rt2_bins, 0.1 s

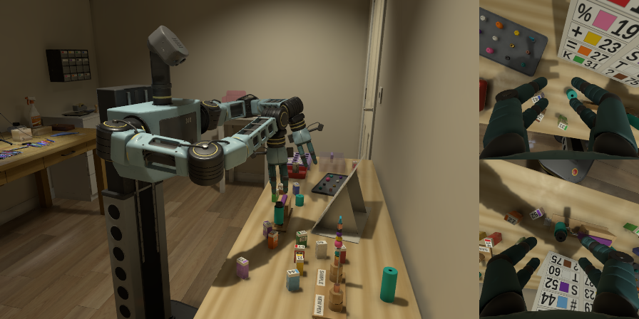R 425 110 161, 6 6 -100, -47 89 2, 64, tips 19 -40 131, 19 40 131, -19 39 131, -19 -39 131. L 444 387 172, 32 13 -94, 37 -93 0, 34, tips 19 25 131, 19 -25 131, -19 -25 131, -19 25 131. Base. Camera 826 -926 575, -45 85 -28, 89 46 -1

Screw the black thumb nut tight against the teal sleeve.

0 117 117 134 135 121 128 108 128 128 128 128 128 128 128 128 128 128 128 128 128 128 128 128 128 128 178 128 128 128 128 128 128 128 128 128 128 128 128 128 128 128
